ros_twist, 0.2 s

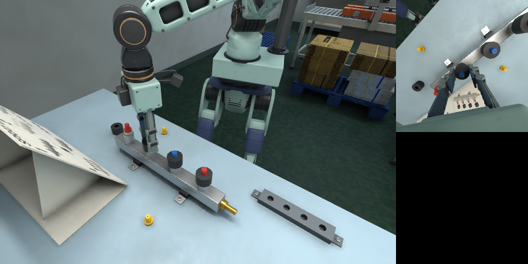R 553 -151 107, 0 0 -100, 68 74 0, 39. Base. Camera 931 101 496, -74 -23 -63, -31 95 3

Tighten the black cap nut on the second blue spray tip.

twist: {linear: {x: 0.000, y: 0.000, z: 0.000}, angular: {x: 0.00, y: 0.00, z: -0.01}}
gripper: {position: 0.051}
cmd_vel: {linear: {x: 0.000, y: 0.000}, angular: {z: 0.00}}
